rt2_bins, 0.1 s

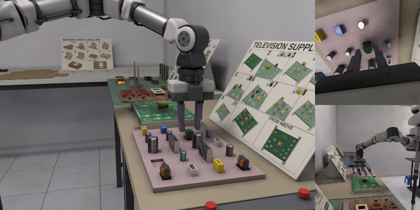R 751 43 49, 0 0 -100, 98 21 0, 34. Base. Camera 659 -623 279, 1 97 -25, 100 -1 0

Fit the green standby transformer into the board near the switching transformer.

0 128 128 125 128 128 128 177 128 128 128
